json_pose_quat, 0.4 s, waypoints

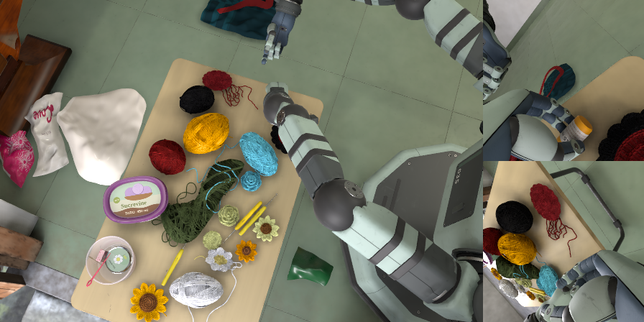R 608 -219 435, -1 98 18, 4 18 -98, 15, tips 12 20 105, 13 59 106, 5 36 62, -8 34 55. L 543 -151 325, 0 3 -100, -32 95 3, 16, tips 12 -25 104, 21 -53 106, 5 -54 105, -8 -34 50. Camera 456 366 1424, 11 -29 -95, -94 -35 0
{"right": {"position": [0.608, -0.219, 0.435], "rotation": [0.767, -0.641, -0.019, -0.012], "gripper": 0.015, "thumb": [0.012, 0.020, 0.105], "index": [0.013, 0.059, 0.106], "middle": [0.005, 0.036, 0.062], "ring": [-0.008, 0.034, 0.055]}, "left": {"position": [0.543, -0.151, 0.325], "rotation": [0.001, -0.160, 0.987, 0.013], "gripper": 0.016, "thumb": [0.012, -0.025, 0.104], "index": [0.021, -0.053, 0.106], "middle": [0.005, -0.054, 0.105], "ring": [-0.008, -0.034, 0.050]}}

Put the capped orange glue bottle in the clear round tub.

{"right": {"gripper": 0.017, "thumb": [0.012, 0.018, 0.105], "index": [0.013, 0.060, 0.106]}, "left": {"position": [0.550, -0.140, 0.384], "rotation": [0.008, -0.133, 0.986, -0.099], "gripper": 0.001, "thumb": [0.016, -0.051, 0.093], "index": [0.018, -0.039, 0.100], "middle": [0.004, -0.042, 0.100], "ring": [-0.008, -0.034, 0.048]}}
